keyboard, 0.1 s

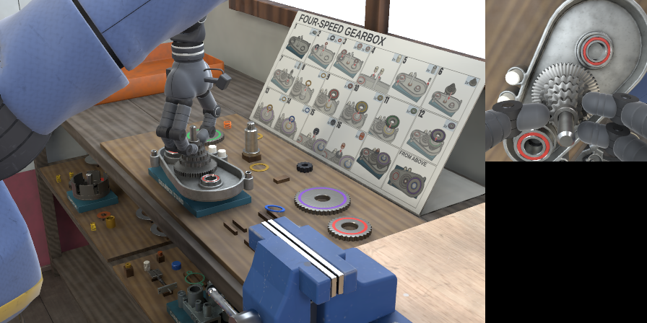R -108 496 1213, 0 100 0, -52 0 -86, 28, tips 0 -27 160, 15 24 161, -15 22 161. Base. Camera 597, -1 40 92, 100 2 0

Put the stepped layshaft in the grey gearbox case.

> f3 x15 thumb 0 -8 5 index 0 6 4 middle 0 7 5
